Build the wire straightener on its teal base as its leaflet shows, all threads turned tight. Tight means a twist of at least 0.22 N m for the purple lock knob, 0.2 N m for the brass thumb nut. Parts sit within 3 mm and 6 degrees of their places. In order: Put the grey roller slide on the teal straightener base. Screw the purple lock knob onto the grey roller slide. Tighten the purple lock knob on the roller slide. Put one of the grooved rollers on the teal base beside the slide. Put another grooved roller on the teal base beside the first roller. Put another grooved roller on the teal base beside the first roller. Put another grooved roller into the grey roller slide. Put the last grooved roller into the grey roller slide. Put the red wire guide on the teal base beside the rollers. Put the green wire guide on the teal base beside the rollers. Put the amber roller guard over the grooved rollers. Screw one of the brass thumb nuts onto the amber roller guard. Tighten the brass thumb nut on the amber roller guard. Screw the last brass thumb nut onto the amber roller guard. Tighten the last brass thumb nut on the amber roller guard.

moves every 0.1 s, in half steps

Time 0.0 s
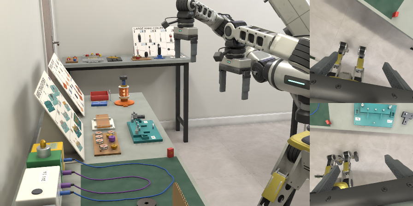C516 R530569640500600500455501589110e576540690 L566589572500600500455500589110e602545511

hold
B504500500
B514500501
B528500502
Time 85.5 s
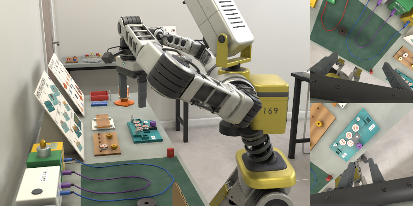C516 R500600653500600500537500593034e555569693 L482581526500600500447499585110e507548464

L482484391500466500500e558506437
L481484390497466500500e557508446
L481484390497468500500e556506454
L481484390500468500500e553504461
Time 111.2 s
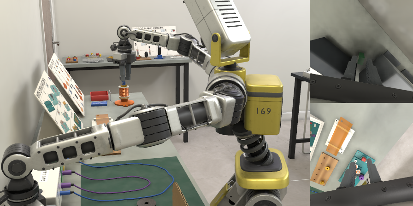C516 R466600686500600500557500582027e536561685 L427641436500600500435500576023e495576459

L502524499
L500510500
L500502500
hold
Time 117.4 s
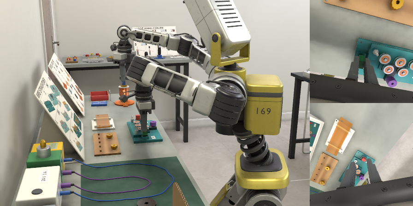C516 R466600686500600500557500582027e536561685 L488638623500600500483500599013e489563554

L503512500
L502512499
L500512500
L500512500
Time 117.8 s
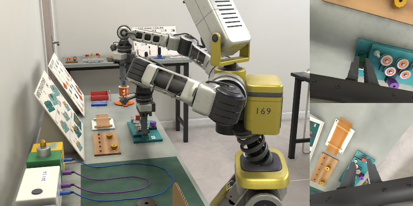C516 R466600686500600500557500582027e536561685 L488640623500600500483500599013e489564554

L500512500
L500508500
L500504500
hold
hold
L500500500
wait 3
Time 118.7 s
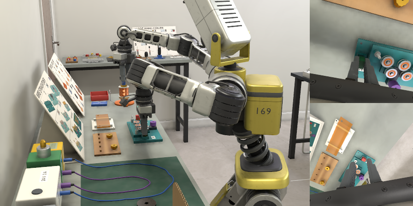C516 R466600686500600500557500582027e536561685 L488642623500600500483500599013e489565554

L500500500500500500510
L500500500500500500508
hold
hold
R493504498500504500540 L500494500
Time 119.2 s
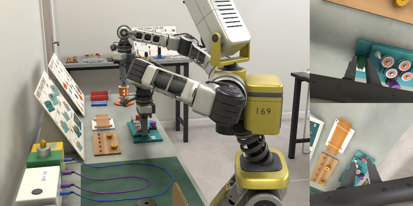C516 R466600686500600500557500582027e536561685 L488642623500600500483500599021e489565554

R480518490500516500540 L500476500
R464534482500532500540 L500452500
R447550475500548500516 L499428498
R435562469500560500500 L502412489
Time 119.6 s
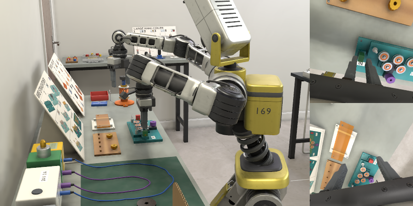C516 R459606682500600500574500568073e530563682 L488632623500600500483500599021e489560553

R428568466501566502500 L507410470
R432568468501566502500 L514420445
R443566473500560500500 L519440424
R455570479500548500500 L521458410e485450416
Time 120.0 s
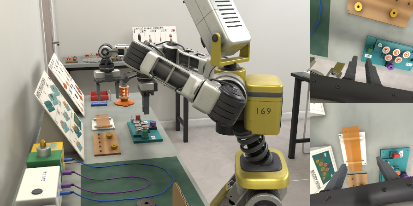C516 R446619676501600500595499532073e517568673 L490617615500600500483499599021e487548541

R468576484501524502500 L523470403e488456412
R481576491501506502500 L526476401e491464410
R490562497 L525478399e495472409
R497544500 L524480401e501476407
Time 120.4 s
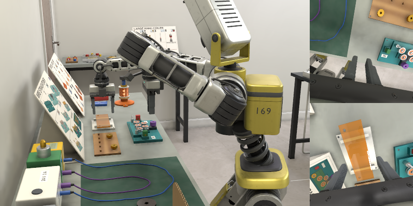C516 R440636673501600500599499516073e512575668 L496610592500600501483499599021e486540522

R500520500 L524478401
L525478399
L525478399
L524478401
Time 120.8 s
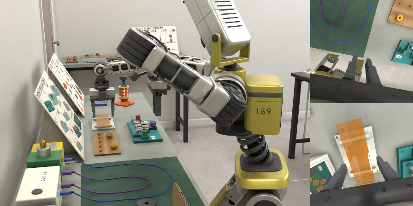C516 R440639673500600500599499516073e512577669 L501605573500600501483499599021e488537501

L523480403e526498404
L520482416e530502413
L516486434
L511492457
